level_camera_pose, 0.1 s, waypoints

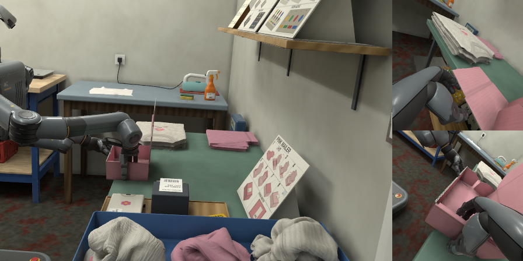R -236 606 1536, -2 100 -5, -6 5 100, 52, tips 16 13 123, 27 82 125, 6 80 124, -16 81 121. L -334 635 1840, 81 45 -38, -29 -25 -92, 46, tips 17 -16 124, 26 -78 125, 6 -78 124, -15 -78 121. Base. Camera 626, 2 26 97, 100 -8 0
R441651634498600495494505600052t500500500i500500500m500500500r500500500 L417659710581545462471475408046t500500500i500500500m500500500r500500500 B500500500

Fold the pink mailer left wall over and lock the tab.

R441655634497600493494506600059t500501500i500504500m500512503 L417646707576553462458496410046
